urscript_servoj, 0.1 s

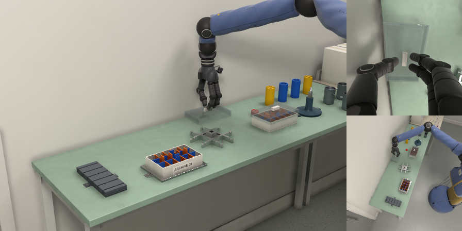R joints 109 40 -131 67 -71 25 -39, 908 -527 66, -4 1 -100, -90 43 4, 24, tips 0 -24 177, 15 23 178, -15 23 178. Torso joints 639. Base. Camera 28 1232 794, 48 -79 -37, -86 -52 -1
servoj([1.9010, 0.7050, -2.2825, 1.1704, -1.2392, 0.4373, -0.6884])
rq_move(214)
set_thumb([0.000, -0.024, 0.177])
set_index([0.015, 0.023, 0.178])
set_middle([-0.015, 0.023, 0.178])
set_torso([0.639])
set_base([0.000, 0.000, 0.0000])

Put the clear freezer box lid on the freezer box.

servoj([1.8914, 0.7102, -2.2781, 1.1751, -1.2278, 0.4278, -0.6840])
set_base([0.000, 0.000, 0.0008])
